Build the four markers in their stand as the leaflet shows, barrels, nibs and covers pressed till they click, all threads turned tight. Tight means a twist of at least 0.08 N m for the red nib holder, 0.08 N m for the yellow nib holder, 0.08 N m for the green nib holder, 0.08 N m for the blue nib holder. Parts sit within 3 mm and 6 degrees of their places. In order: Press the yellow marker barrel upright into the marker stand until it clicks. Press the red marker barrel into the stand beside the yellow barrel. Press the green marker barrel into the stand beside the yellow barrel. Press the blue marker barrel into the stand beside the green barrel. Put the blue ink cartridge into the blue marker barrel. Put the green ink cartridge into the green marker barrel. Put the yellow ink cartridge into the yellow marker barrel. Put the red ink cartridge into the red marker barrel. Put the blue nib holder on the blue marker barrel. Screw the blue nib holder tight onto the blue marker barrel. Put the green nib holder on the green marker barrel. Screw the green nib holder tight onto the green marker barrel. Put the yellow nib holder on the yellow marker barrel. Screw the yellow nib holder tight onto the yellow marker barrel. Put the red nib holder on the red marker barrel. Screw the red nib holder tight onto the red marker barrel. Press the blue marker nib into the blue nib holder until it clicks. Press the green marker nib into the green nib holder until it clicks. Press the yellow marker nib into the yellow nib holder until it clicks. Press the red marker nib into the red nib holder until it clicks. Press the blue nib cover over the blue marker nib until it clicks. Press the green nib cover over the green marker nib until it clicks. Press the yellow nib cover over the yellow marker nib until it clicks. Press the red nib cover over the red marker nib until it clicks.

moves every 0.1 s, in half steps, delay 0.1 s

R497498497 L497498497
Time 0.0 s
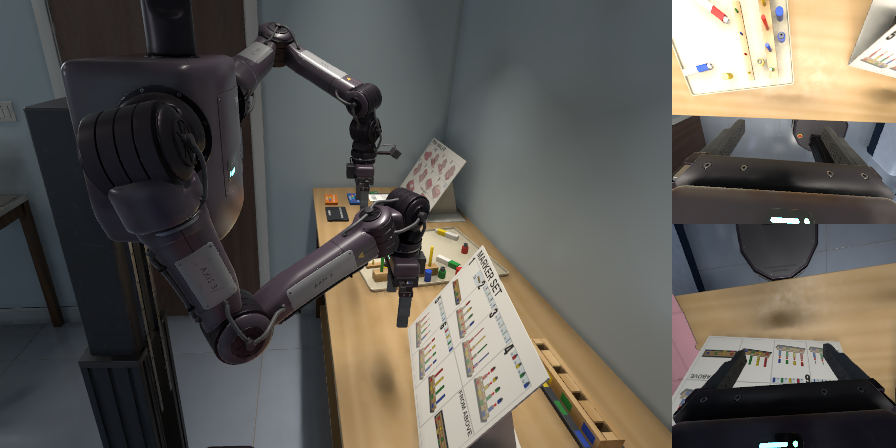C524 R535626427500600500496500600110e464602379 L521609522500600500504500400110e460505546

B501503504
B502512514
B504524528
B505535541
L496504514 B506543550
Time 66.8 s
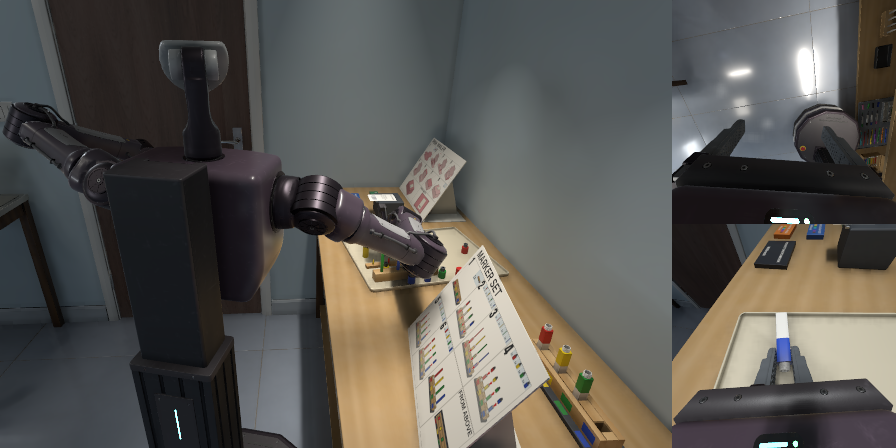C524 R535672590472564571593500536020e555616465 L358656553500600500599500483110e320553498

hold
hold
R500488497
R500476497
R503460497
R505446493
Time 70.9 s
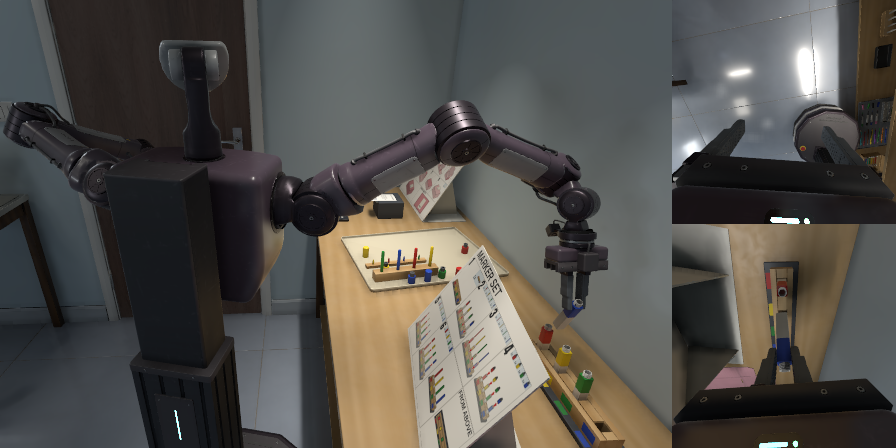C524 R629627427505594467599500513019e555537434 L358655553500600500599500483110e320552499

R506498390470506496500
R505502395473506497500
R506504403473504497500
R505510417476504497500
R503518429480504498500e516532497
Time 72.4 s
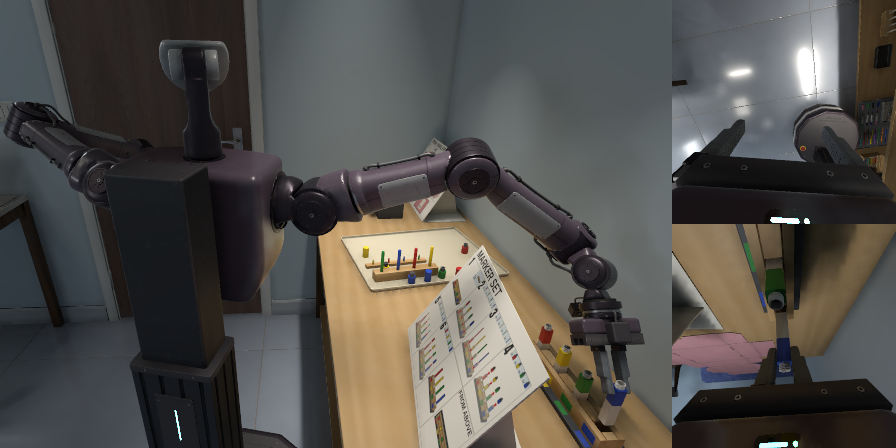C524 R632645390504576436600500506019e563554435 L358655553500600500599500483110e320552499

hold
R497498500
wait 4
R496498498
hold
hold
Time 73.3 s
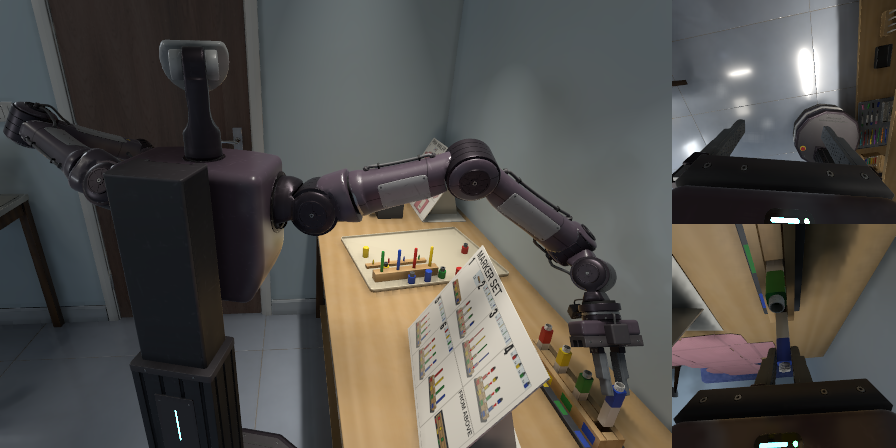C524 R631645390504577436600500506019e563554435 L358655553500600500599500483110e320552499

hold
R496500498
R495504497
R497508497
R499510498
R499514498
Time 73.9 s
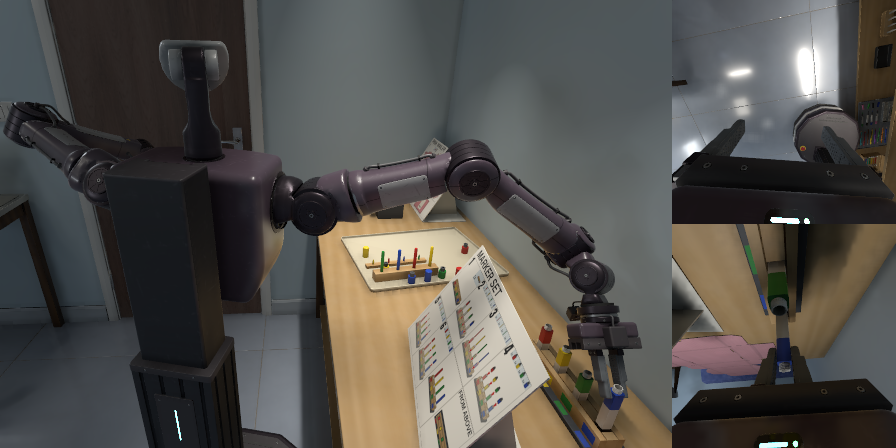C524 R631647390504577436600500506019e564555434 L358655553500600500599500483110e320552499

R496518498
R496512498
hold
hold
hold
R496510498
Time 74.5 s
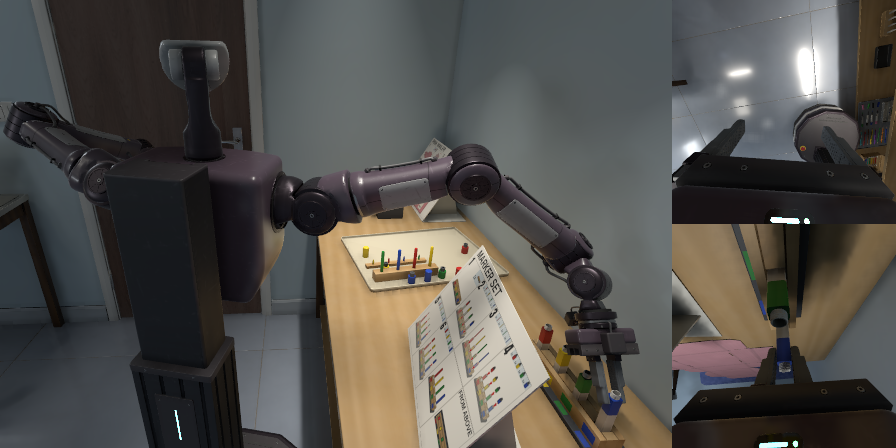C524 R631650390504577436600499506019e564556434 L358655553500600500599500483110e320552499

R496522498
R497530497
R497536497
R497538497
R497544497
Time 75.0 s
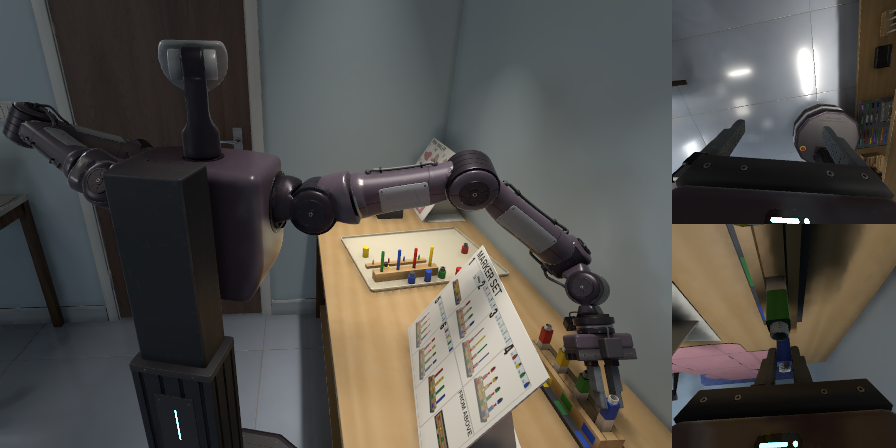C524 R631654390505576435600499506019e565561435 L358656554500600500599500483110e320552499

R497534497
hold
hold
R497512497
R497498497503500503514
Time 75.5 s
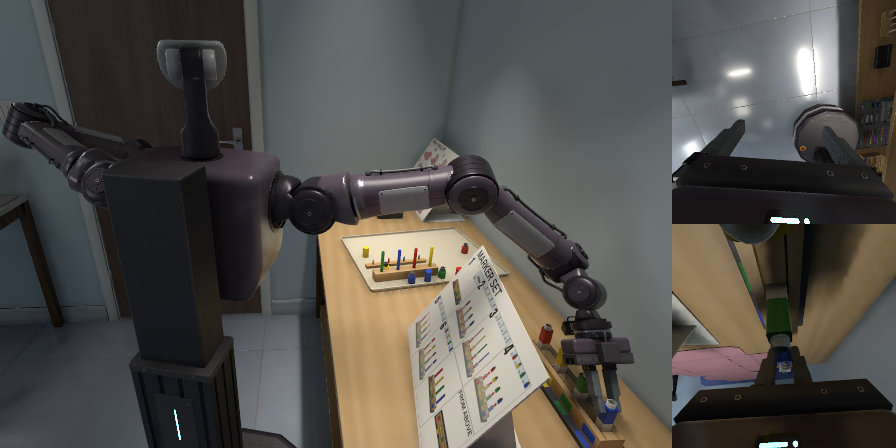C524 R631656390505576435600498506019e566562435 L358656553500600500599500483110e320552499

R497496497503500503500
hold
hold
hold
hold
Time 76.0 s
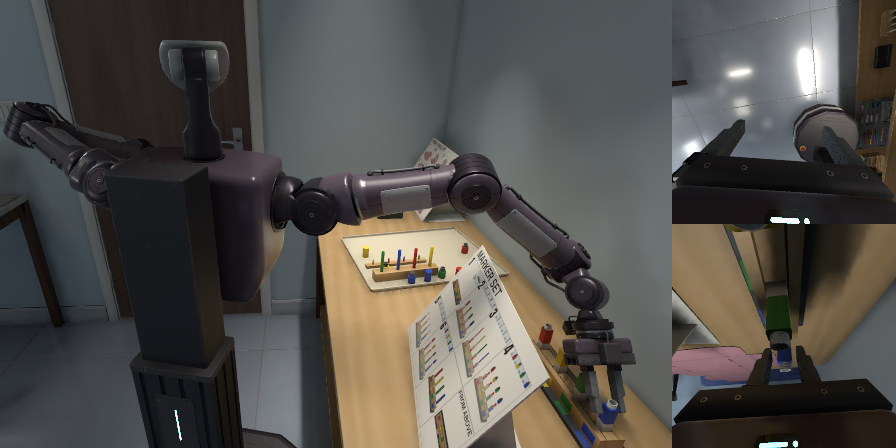C524 R631655389504577436600500506033e565561435 L358655553500600500598500483110e320552499

R497496500
R497490505
R498480513
R496468520
R495456525
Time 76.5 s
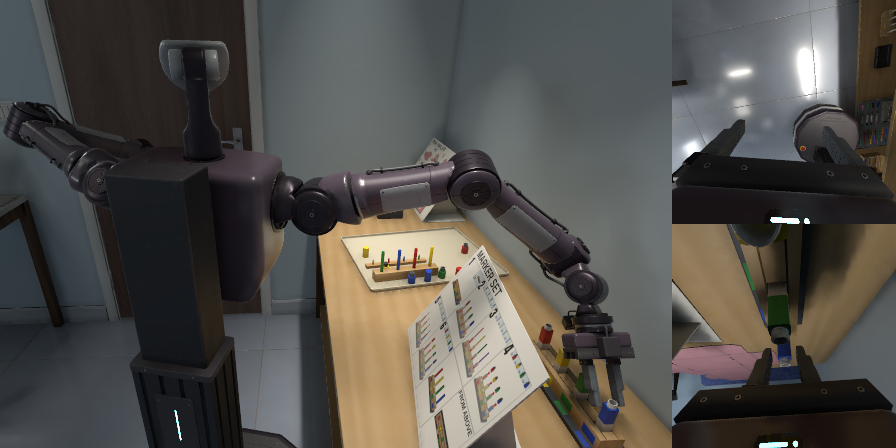C524 R631651392504577436600500506033e565558435 L358655553500600500599500483110e320552499

R497446527502498499500
R496446530503496500491e486464499
R495448544504492502500
R494454558507488502500
R494460573508486501500
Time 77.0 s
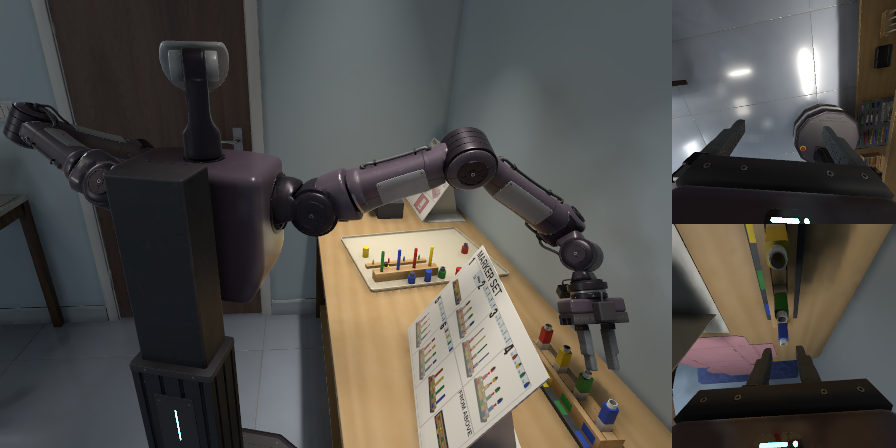C524 R630638404508579439599500512025e560546436 L358655553500600500599500483110e320553499

R493468585510484502500
R493474593510482502500
R491478600513480502500
R490480606513478502500
R493482609512476505500e489478528
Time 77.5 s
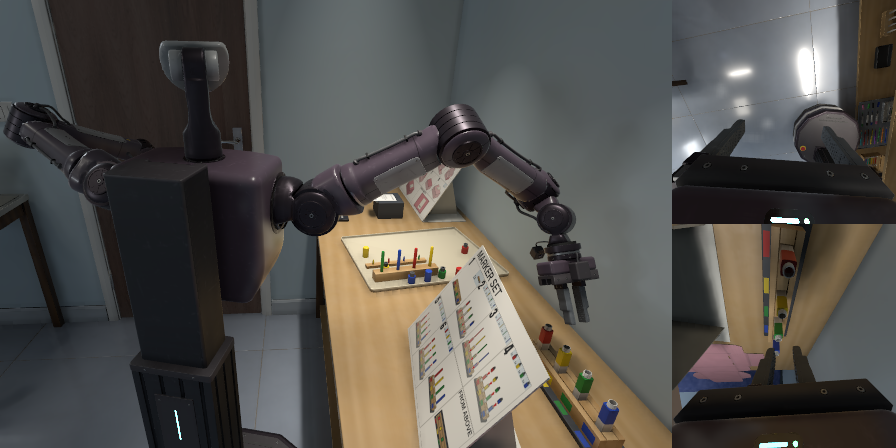C524 R629631431517585449595500530024e556538439 L358655553500600500599500483110e320553499

R491484610512476505500e490482535
R490484611512476505500
R489482610512476505500
R489482607512478505500
R483486607512478508500
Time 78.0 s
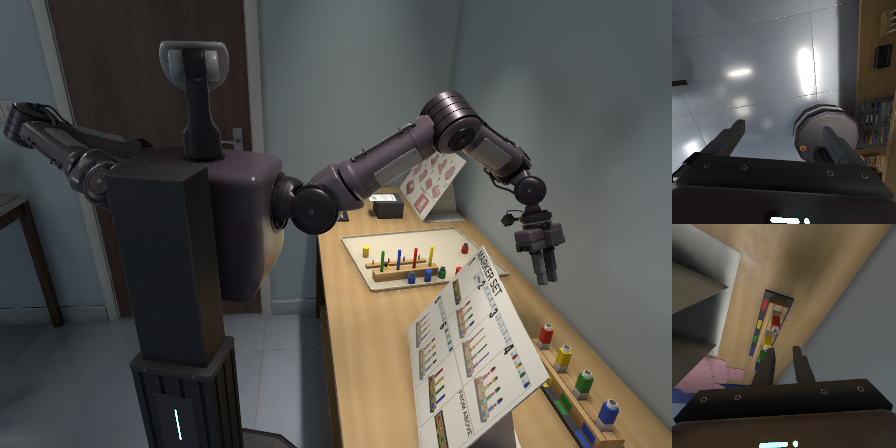C524 R627626462522590463586500551024e554535447 L358655553500600500599500483110e320553499

R476488607512476508500
R465490606512474508500
R452492601511474509500
R442496595511474509500
R434498588512474511500e498498504
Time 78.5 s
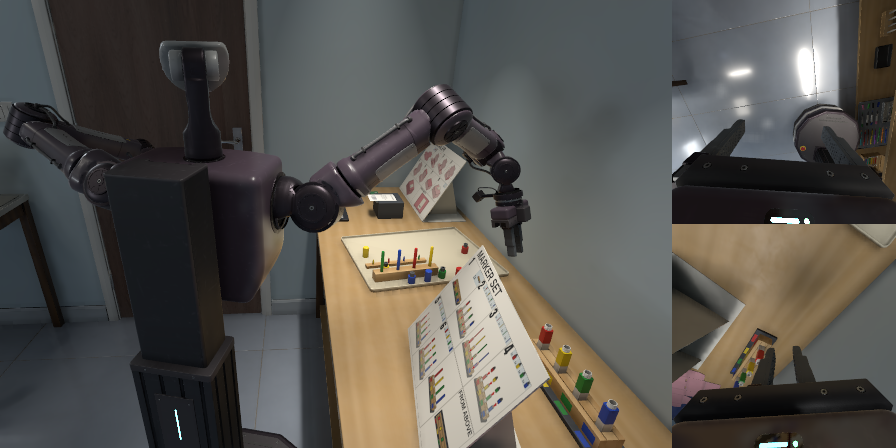C524 R616624491522595478571500570024e552532455 L358655553500600500599500483110e320553498

R423502579512476511500e502500499
R416506572509476511500e498498501
R410508567509476511500
R406510562508478512500
R405510558506478510500
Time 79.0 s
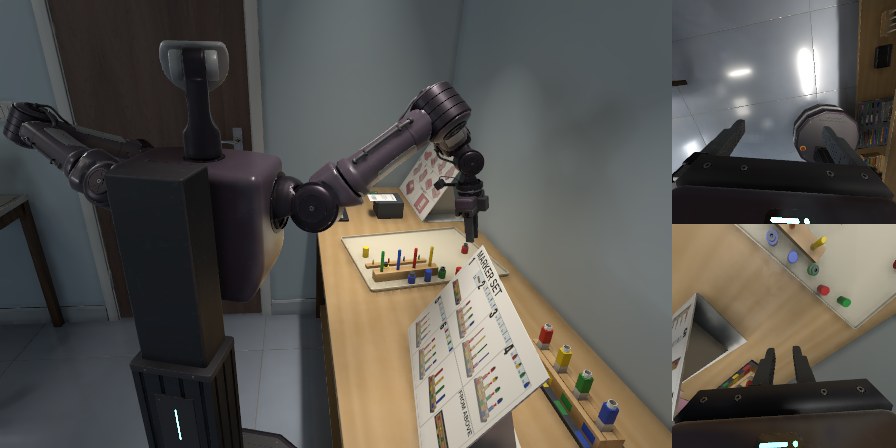C524 R593626512515598491553500585024e551531454 L358655553500600500599500483110e320553499

R405510558506478510500
R405510558506478513500
R405512558506478513500
R406512557505478512500
R409512554505478512500
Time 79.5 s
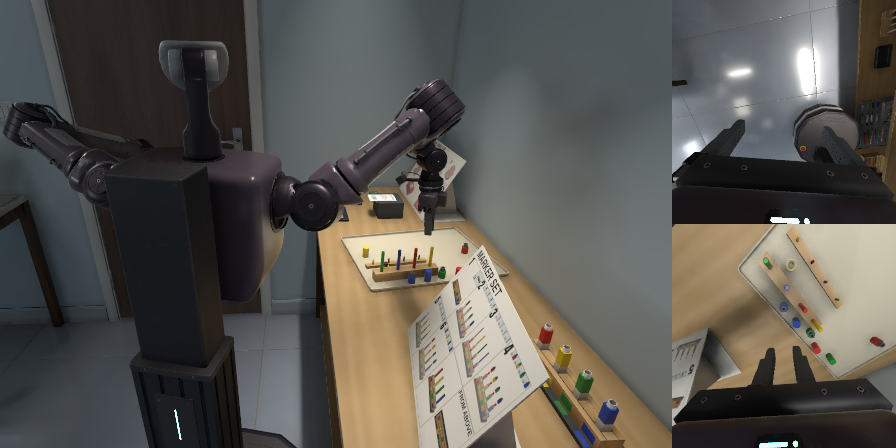C524 R567630528506600498534500594024e549531460 L358655553500600500599500483110e320553499

R423516545503482510500
R439520534502486509500
R466526519502492506500
R490528503
R502524496
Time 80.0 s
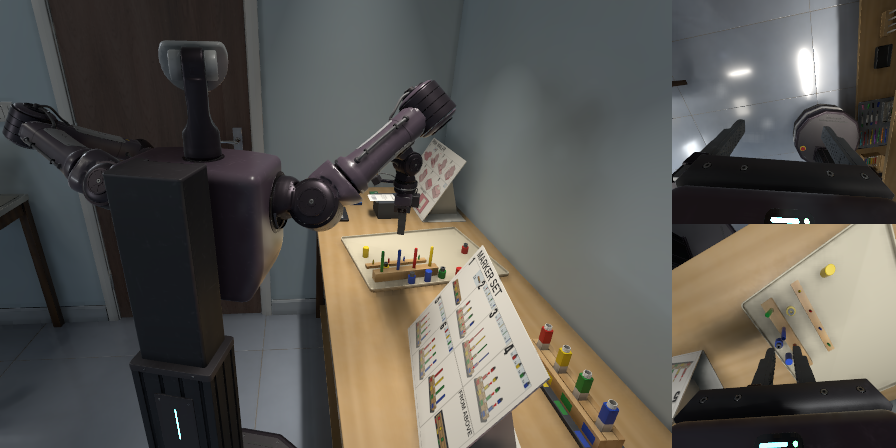C524 R554636537500600500523500597024e549533467 L358656554500600500599500483110e320553498

R503516497e509514508
R500510497
R500506497
hold
hold
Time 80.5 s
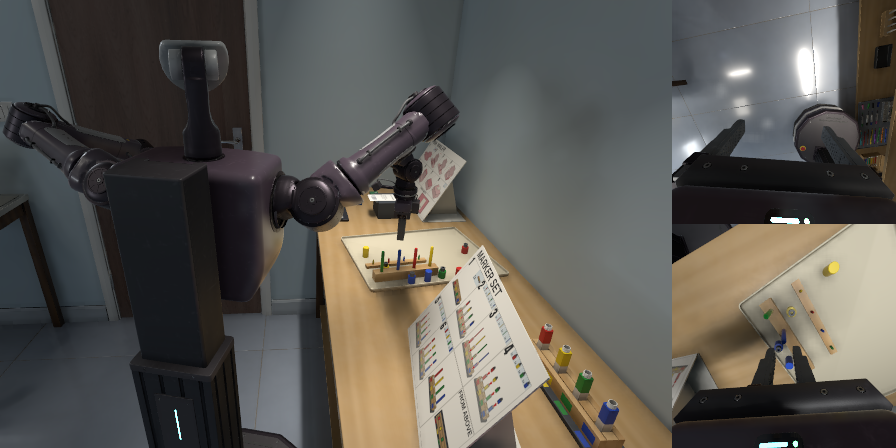C524 R554639536500600500523500597024e550535468 L358656553500600500599500483110e320553499

hold
hold
hold
R502500499
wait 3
R500518497
R500538497
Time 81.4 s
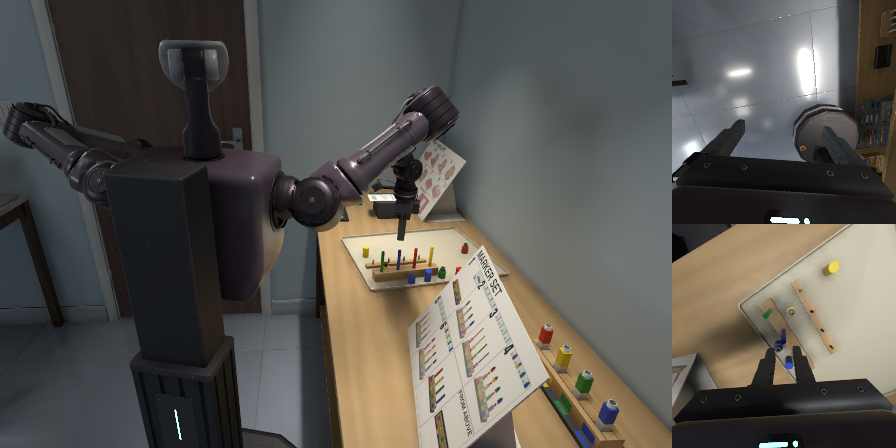C524 R554641536500600500523500597024e551536468 L358656553500600500599500483110e320552499

R500548497
R502548499
R500536497
R500518497502500499476
R500506497
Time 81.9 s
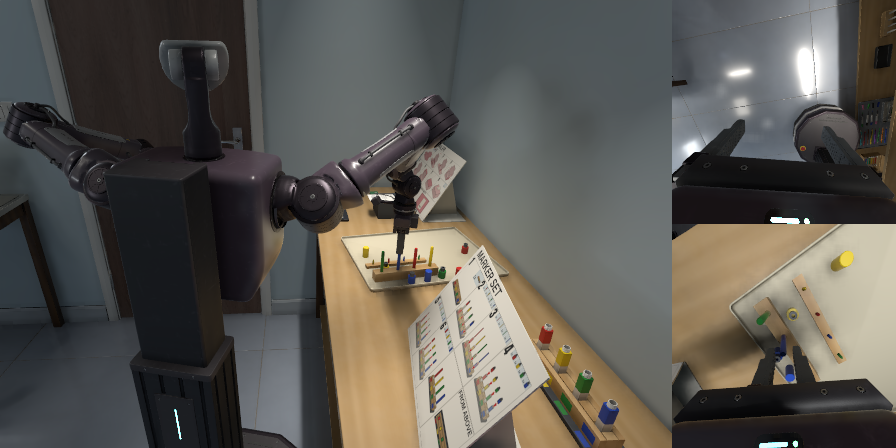C524 R554652536500600500523500597024e552540472 L358656553500600500599500483110e320553499

hold
R500498497
hold
hold
hold
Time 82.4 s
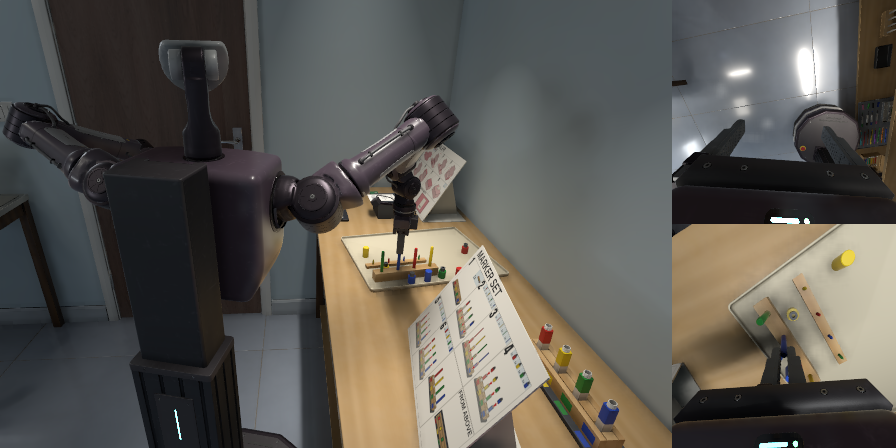C524 R554652536501600500523500597009e552540472 L358656553500600500599500483110e320553499

R500488497
R499476498
R499460498
R502448496
R514446488498502501500
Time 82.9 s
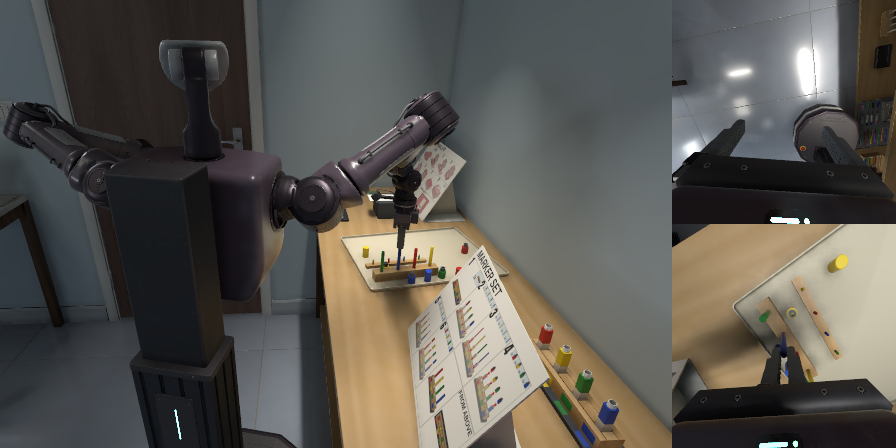C524 R555644536501600500523499597009e551536469 L358656553500600500599500483110e320553499

R527452477498506501500
R553464460500510500500
R575474446500514500500e518506450
R584482438500518500500e518510450
R589486435500518500500
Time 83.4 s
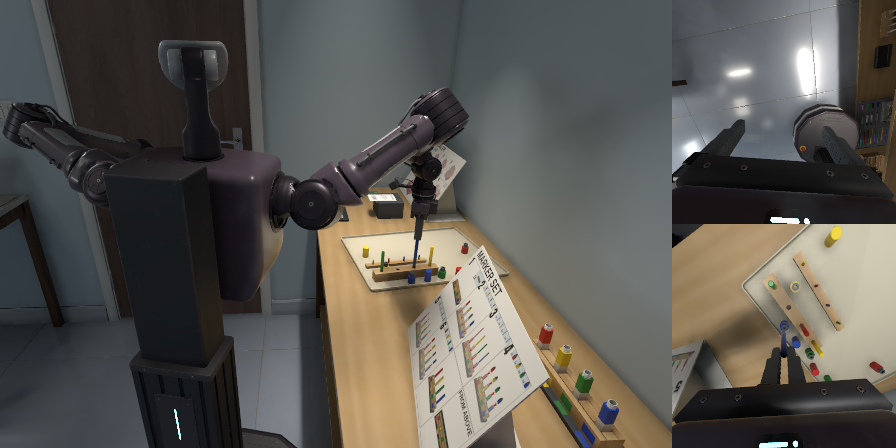C524 R570635525500600500534500594009e554535456 L358656553500600500599500483110e320553498

R589486435499518498500
R587484436499518498500
R587484436499518498500
R589484435500518500500
R586484431500520500500
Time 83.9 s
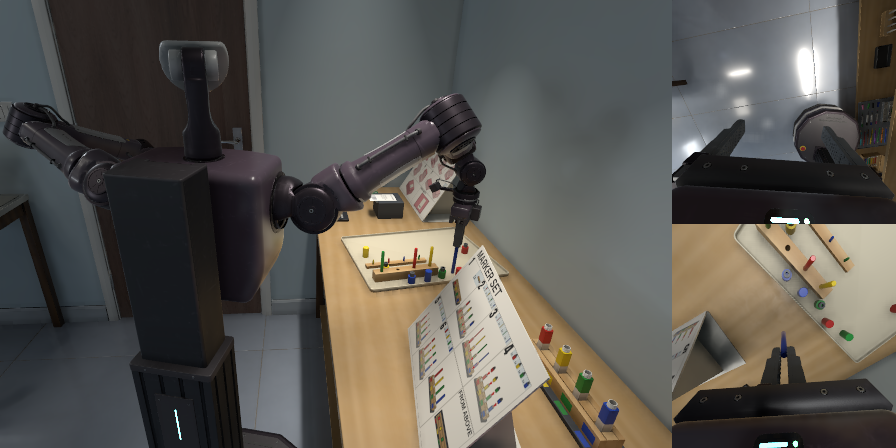C524 R595631507500600500549500587009e555536446 L358656553500600500599500483110e320553499

R584486428499522498500
R576486422499524498500
R569484417500526500500
R559482410500530500500
R551482403499532498500e502508469
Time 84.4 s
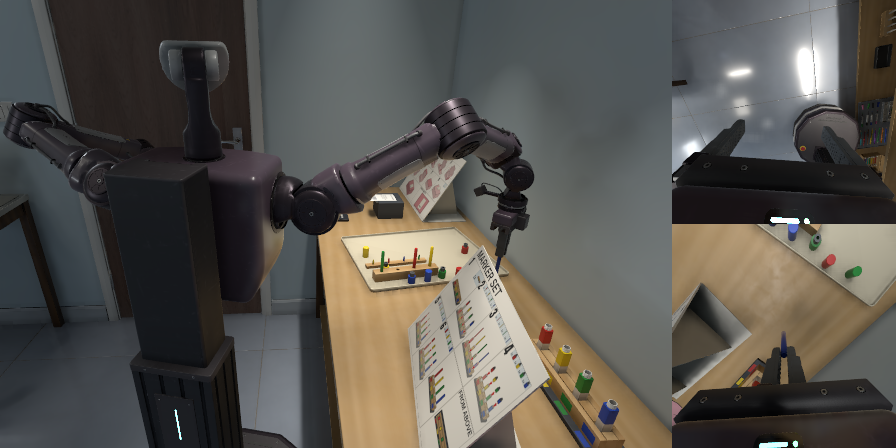C524 R615627486499600500569500572009e556538440 L358655553500600500599500483110e320553499

R542482401499534498500e495500467
R532484396499538498500e490492469
R524482393499540498500
R517482391500542500500
R511484390500542500500
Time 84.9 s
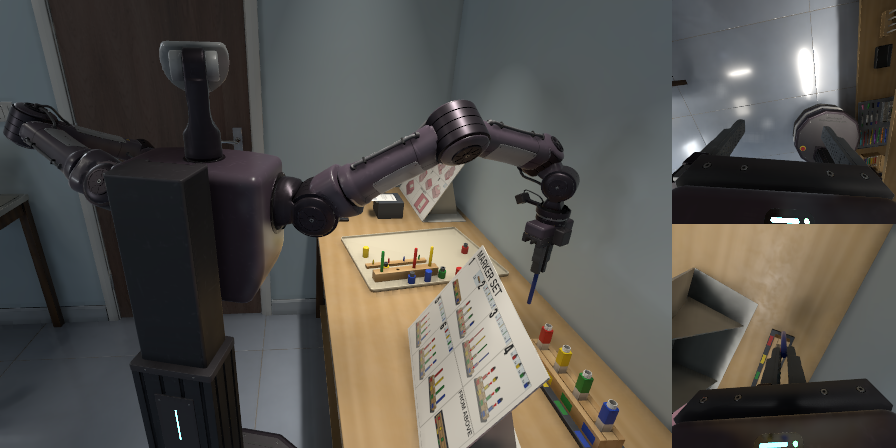C524 R624623460500600500589500546009e554537432 L358655553500600500599500483110e320553499

R510484392500542500500
R510482392500542500500
R510484392500540500500
R510484392497540500500
R510484389497542500500
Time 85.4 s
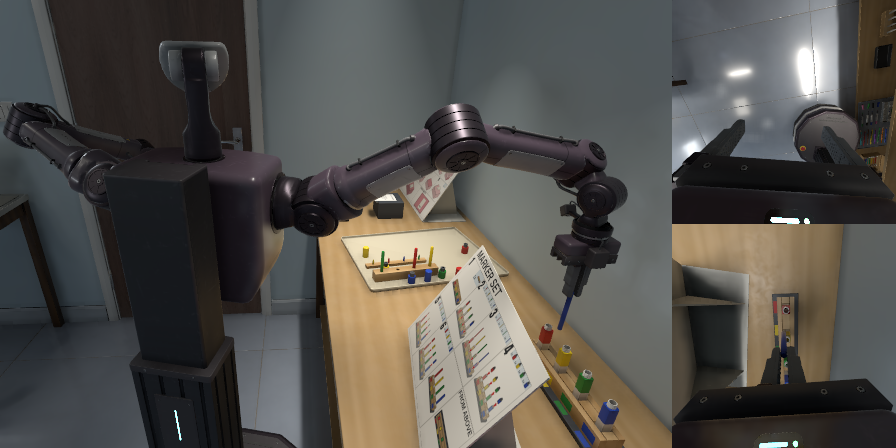C524 R627619430500600501600500508009e551537421 L358655553500600500599500483110e320553499

R510484392500542500500
R510484392500542500500
R510484392500540500500
R509488397499538498500
R508500417499532498500
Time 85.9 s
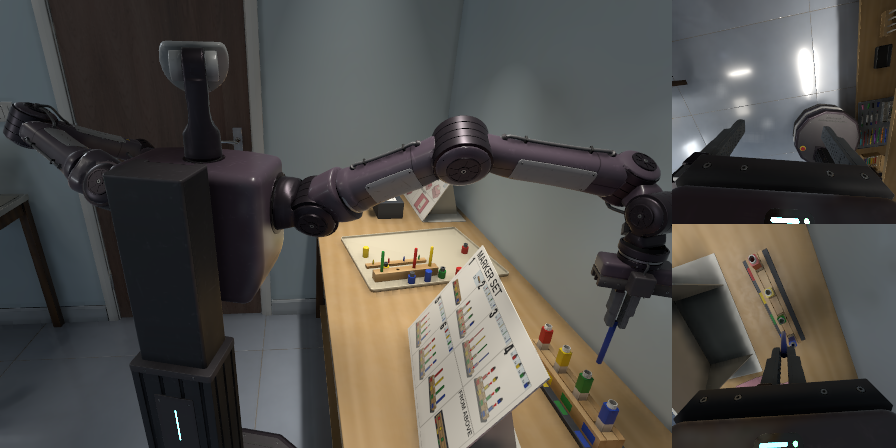C524 R631615398500600500594500465009e555543420 L358655553500600500599500483110e320553499

R505510441500522500500
R501520467498512501500
R498524489
R497522497499500498500
R499516498
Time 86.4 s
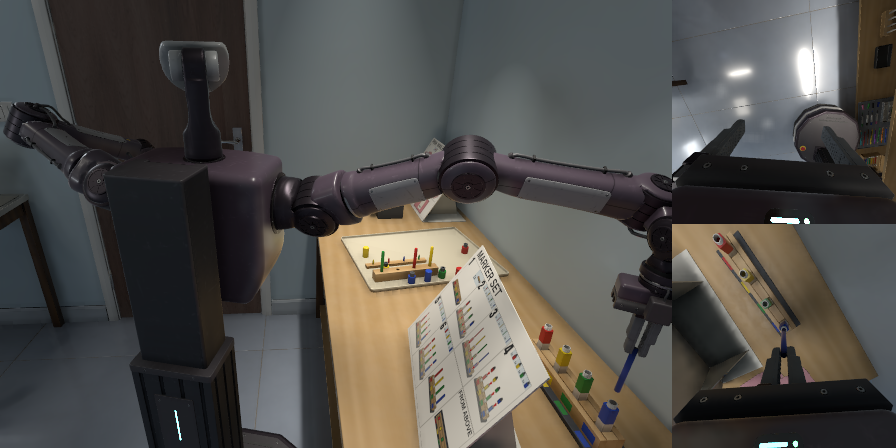C524 R632621390500600500589500455009e557549418 L358655553500600500599500483110e320553499

R499510498
R497506500
hold
hold
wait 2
R497498497
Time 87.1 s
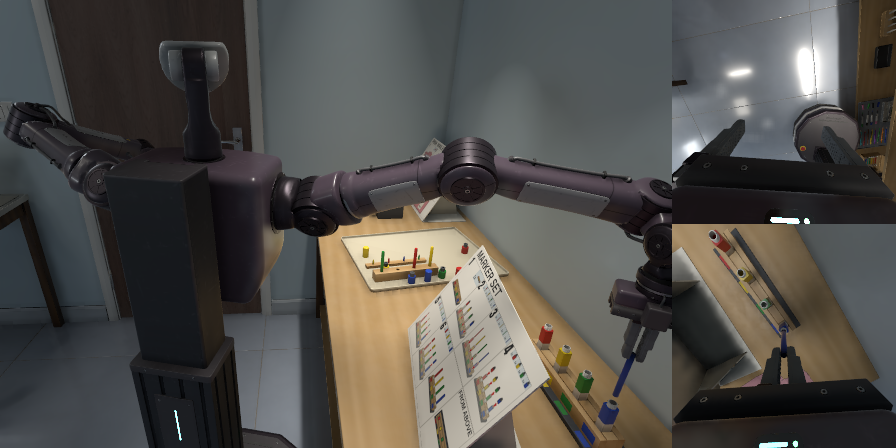C524 R632623390500600500590500456009e557550417 L358655553500600500599500483110e320553499

R496498498
hold
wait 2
R496502495
R496508493
R498512494
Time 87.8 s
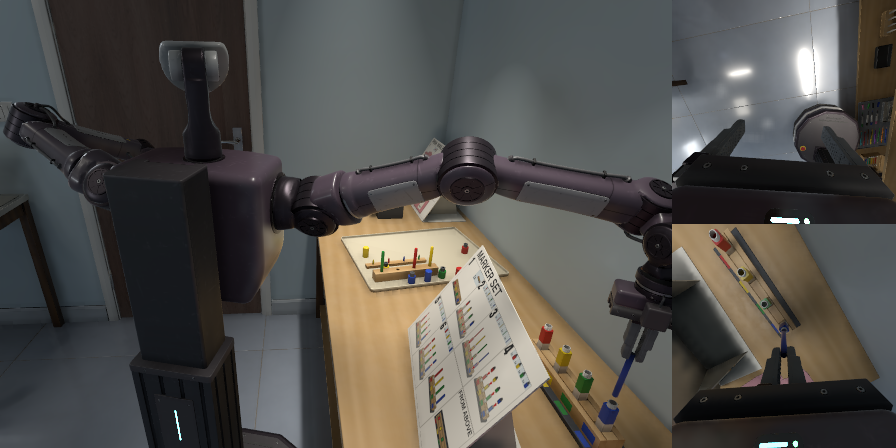C524 R631623389500600500590500456009e556550417 L358655553500600500599500483110e320553499

R497514497
R497516500
R497518500
hold
hold
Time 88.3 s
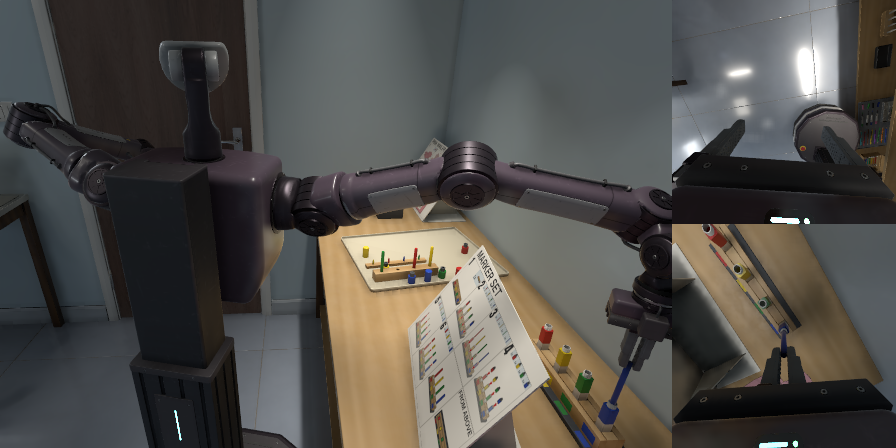C524 R631627389500600500590500456009e556551415 L358655553500600500599500483110e320553499

R499498498
hold
R497500497
R497508497
R497520500
R497538500
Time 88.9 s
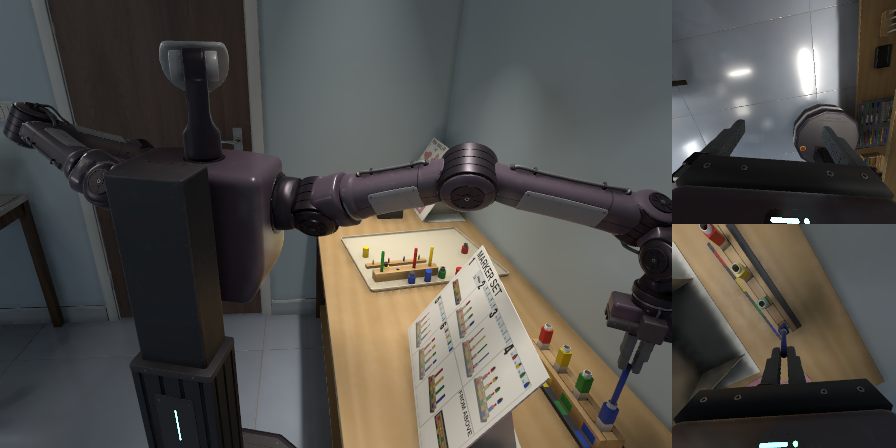C524 R631629389500600500590500455009e557552415 L358655553500600500599500483110e320553499

R499550498
R499554498
R499554498
R497546497
R497536497
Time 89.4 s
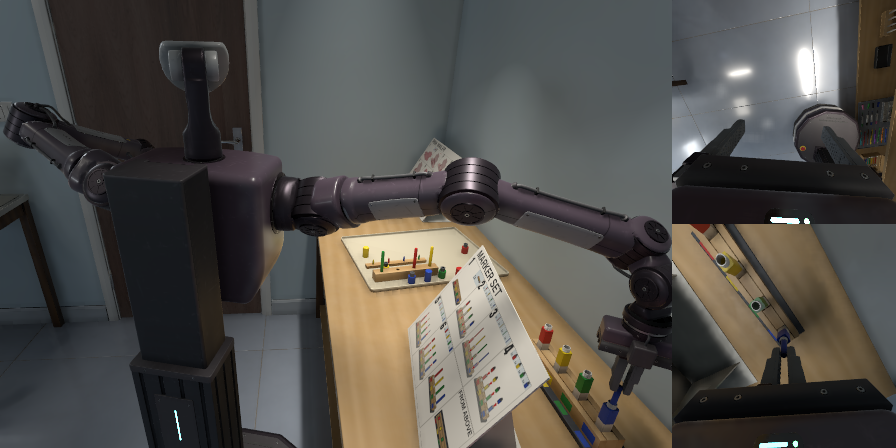C524 R631644389500600500590500456009e557559412 L358655553500600500599500483110e320553499

R499522498
R499512498500500500513
hold
hold
hold
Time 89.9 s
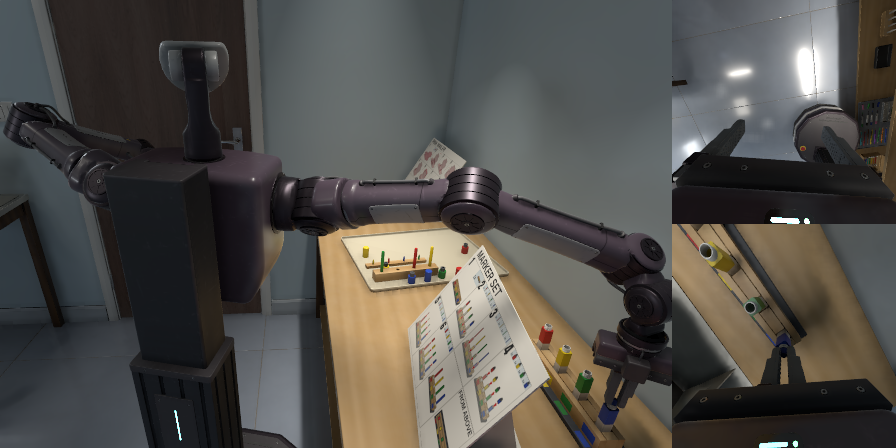C524 R631648389500600500590500456009e558561412 L358655553500600500599500483110e320553499

hold
hold
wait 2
R497490500
R497478503
R496466520
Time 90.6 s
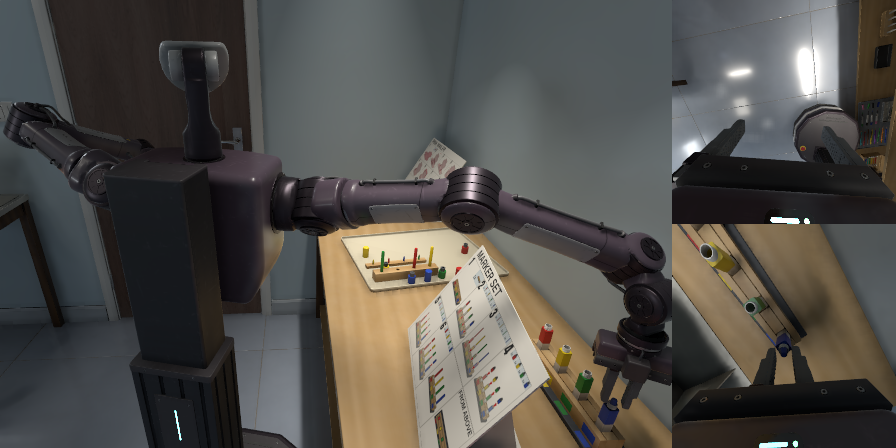C524 R631647389500600500590500455022e558559412 L358655553500600500599500483110e320553499

R494460542e492476499
R490468569
R492478589500500500503
R491482600
R489484604
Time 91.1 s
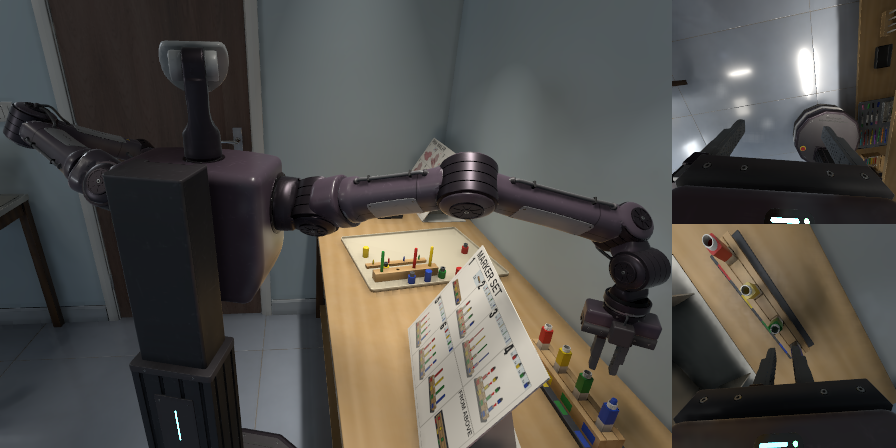C524 R630640404500600500590500456022e556553412 L358655553500600500599500483110e320553499

R488486605
R489486604502502499500
R490484606e509484532
R489484607e511480543
R488486605501500502500e512484548
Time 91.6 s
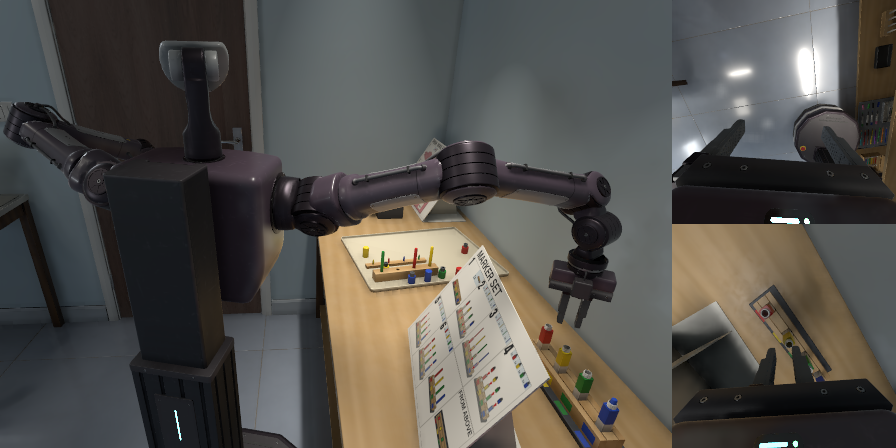C524 R628635436501600499589499455025e556548419 L358655553500600500599500483110e320553499

R489486607e513490549
R489486604e513492552
R488486603e511492556
R479486602e509494553
R471488601502502499500e502486551
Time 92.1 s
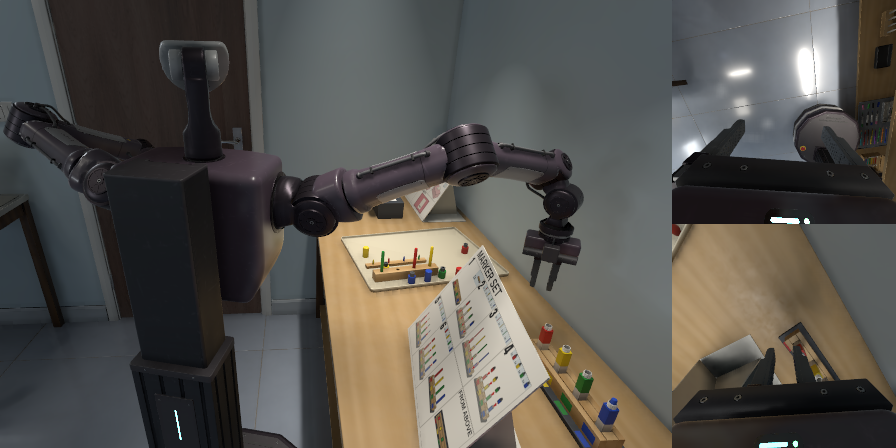C524 R625632466500600500589500455025e559545433 L358655553500600500599500483110e320553499

R460490598
R447494592
R437496586
R429500577
R419502569
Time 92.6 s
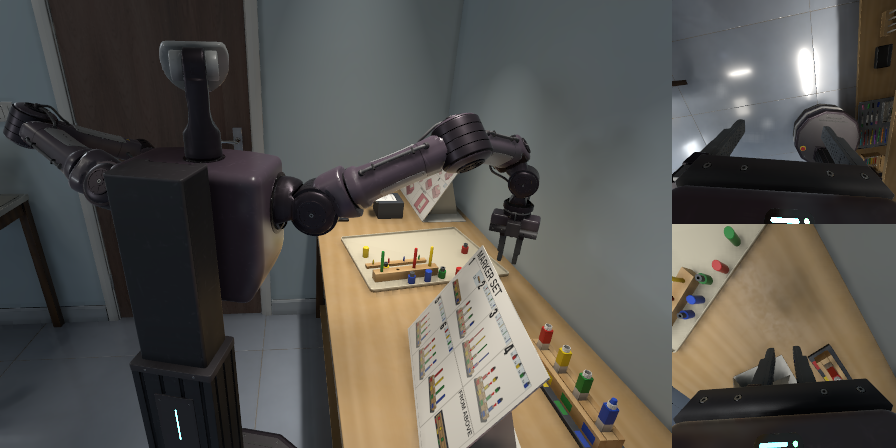C524 R612631492501600500589499454025e559543440 L358655553500600500599500483110e320553499

R412506560
R406508554501502502500
R404508551e493486516
R404510548e491482523
R403510546
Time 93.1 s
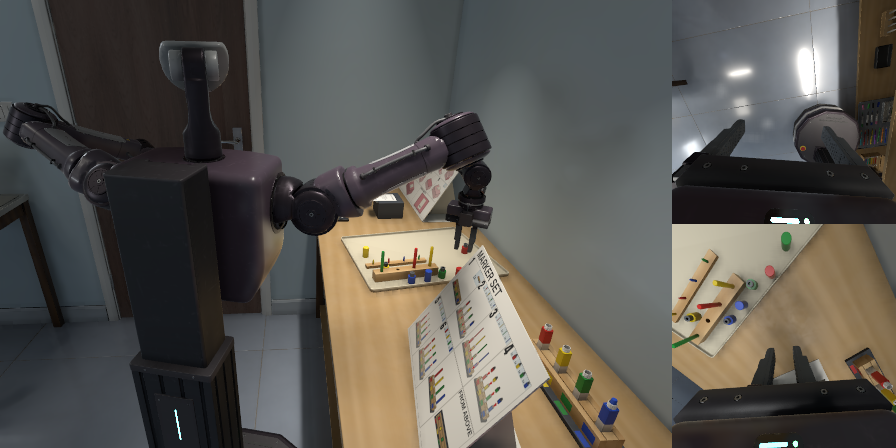C524 R587633508500600500588500453025e558541443 L358655553500600500599500483110e320553499

R403510546
R406510547
R406510547
R404510548
R406510547e490496559
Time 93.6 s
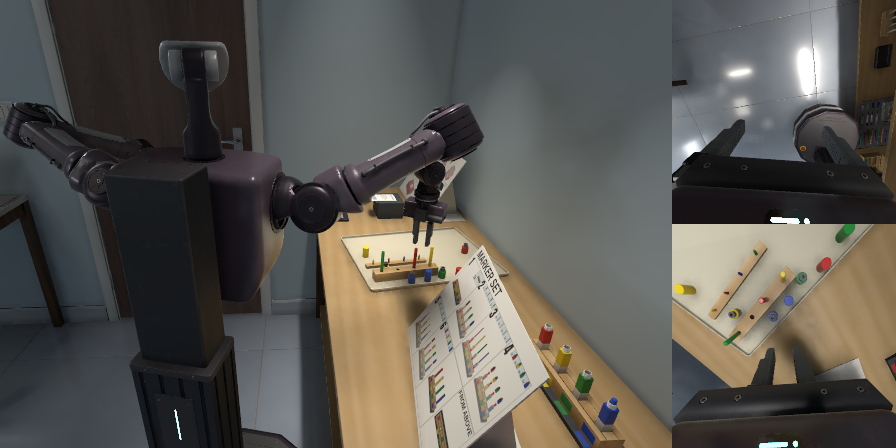C524 R561636522500600500588500453025e557540453 L358655553500600500599500483110e320553499

R410510543e488500560
R426516537
R444522527
R470526515501502502500
R491528502
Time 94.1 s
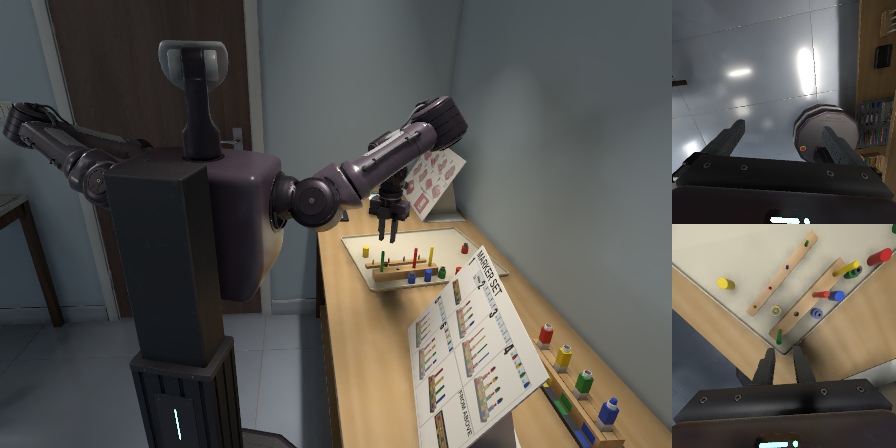C524 R541641533500600500588500453025e554540466 L358656554500600500599500483110e320553498

R500522497
R502516496
R502510499
R502506499
hold
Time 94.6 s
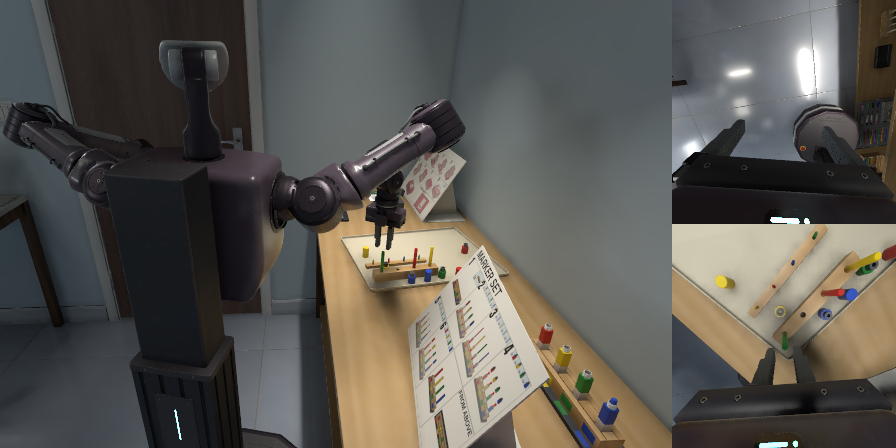C524 R541647533500600500588500452025e555541468 L358656553500600500599500483110e320553498

hold
hold
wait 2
R503500497
hold
hold
